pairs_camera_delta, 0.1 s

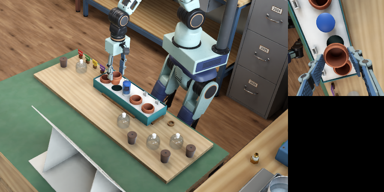R -127 -106 1838, -8 77 63, -72 40 -58, 56. Base. Camera 1230, 9 -77 -63

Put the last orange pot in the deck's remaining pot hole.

position x=+6 y=+14 z=+1 rotation rx=+0.1 ry=-1.2 rz=-0.9 grip=-14 | base forward=+0 left=+0 turn_left=+0.0
